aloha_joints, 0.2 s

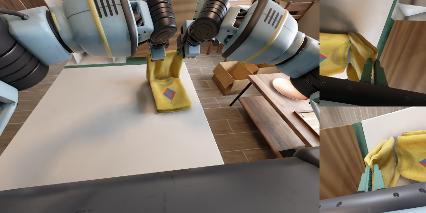R joints 120 35 -78 94 59 -73 -34, 679 -146 996, 66 14 -74, -74 -4 -67, 7. L joints 133 4 -95 76 61 -81 -7, 663 -25 1001, 67 7 -74, 73 9 68, 7. Torso joints 353. Base. Head -6 54. Camera 205 -7 1243, 58 -6 -81, -10 -100 0
[2.324, 0.063, -1.653, 1.332, 1.060, -1.422, -0.126, 0.06, 2.099, 0.612, -1.360, 1.649, 1.030, -1.268, -0.596, 0.06, 0.353, 0.000, 0.000, 0.000, -0.100, 0.948]

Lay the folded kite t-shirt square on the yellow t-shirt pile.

[2.325, 0.075, -1.656, 1.409, 1.044, -1.459, -0.066, 0.05, 2.089, 0.646, -1.358, 1.727, 1.020, -1.289, -0.557, 0.06, 0.353, 0.000, 0.000, 0.000, -0.100, 0.948]
